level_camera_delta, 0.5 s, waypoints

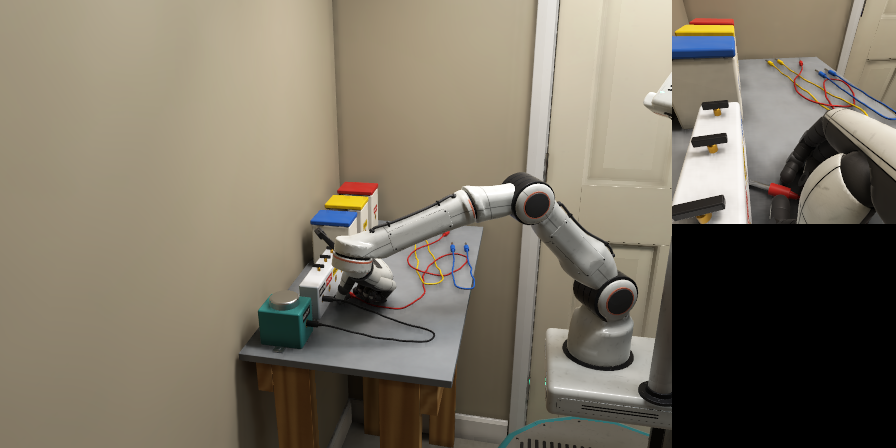R 8 776 1475, -35 85 38, 73 0 68, 8, tips 24 42 154, 25 82 157, 9 61 105, -14 57 94, -30 55 85. Base. Camera 1624, -2 36 93, 100 4 0

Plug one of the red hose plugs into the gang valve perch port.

R500500500500500500494t501506499i501494499m500500500r500500500l500501499 B500500500
